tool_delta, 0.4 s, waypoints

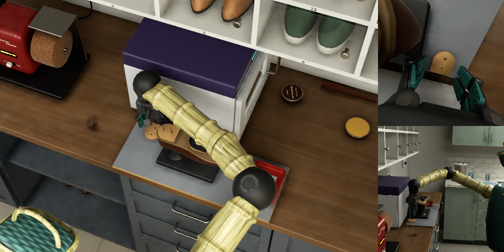R -153 1722 1188, 2 100 7, -92 0 39, 70. Camera 1783, -2 83 56, 100 2 0

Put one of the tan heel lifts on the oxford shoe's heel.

R500504530500500502500
